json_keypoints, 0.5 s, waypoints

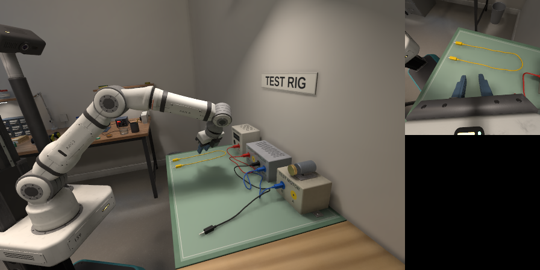R 597 292 103, -46 41 -79, 67 74 0, 28. Camera 760 -465 442, -19 92 -33, 98 17 -9
{"arm": {"points": [651.5, 243.3, 198.2, 580.6, 274.4, 103.4, 612.9, 310.2, 103.2]}}

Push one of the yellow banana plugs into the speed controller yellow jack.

{"arm": {"points": [603.9, 305.2, 185.8, 531.6, 278.2, 90.8, 529.7, 326.4, 90.8]}}
